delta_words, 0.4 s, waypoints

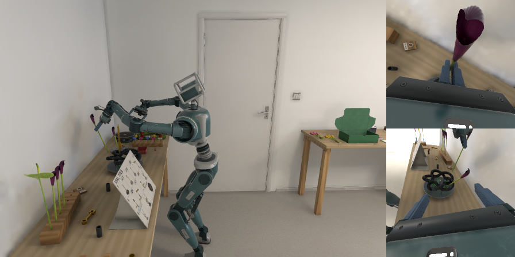R -490 507 2134, -28 34 -90, -92 -37 14, 110. L -684 504 1738, -58 79 -18, -32 -2 95, 6. Base. Camera 837, 0 28 96, 100 0 0

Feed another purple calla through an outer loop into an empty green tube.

R away 1 L down 20 tipaway 1 tipright 2 open 1 B500500500
